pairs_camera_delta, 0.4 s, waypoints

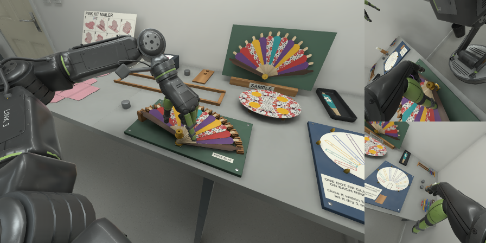R 557 47 83, 0 77 64, 58 -52 63, 96, tips 15 -12 123, 21 106 124, 4 106 125, -13 107 122, -28 104 102. L -7 17 466, 0 77 64, -75 -43 51, 65, tips 15 8 124, 18 -101 126, 6 -44 84, -10 -40 66, -21 -39 60. Base. Head 35 40. Camera 1252, 0 -77 -64

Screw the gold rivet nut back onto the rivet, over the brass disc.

R: position x=+0 y=+0 z=+0 | L: position x=+0 y=+0 z=+0 grip=+2 thumb thumb_x=+0 thumb_y=-1 thumb_z=+0 index index_x=-3 index_y=+2 index_z=-1 middle middle_x=+1 middle_y=+0 middle_z=-10 ring ring_x=+0 ring_y=+0 ring_z=+0 little little_x=+0 little_y=+0 little_z=+0 | base forward=+1 left=+0 turn_left=+0.0
